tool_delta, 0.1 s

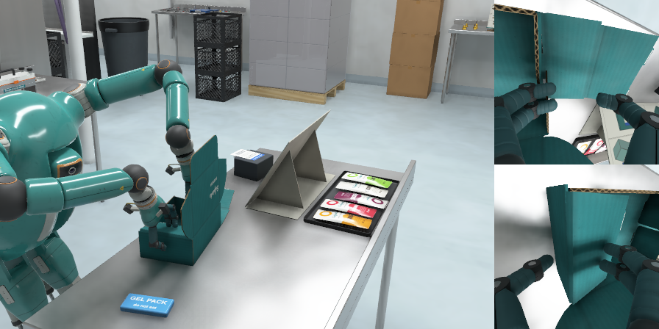R -213 722 1257, 26 90 36, 18 -41 89, 64, tips 0 -40 139, 12 44 144, -12 38 139. L -137 719 1514, 27 93 23, 19 -28 94, 48, tips 0 33 130, 12 -33 131, -12 -32 130. Base. Camera 797, 0 37 93, 100 -1 0

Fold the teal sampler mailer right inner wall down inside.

R502492518518499500494t500503496i500498501m500495493 L504500507498501501503t500500500i500499501m500496502 B500500500
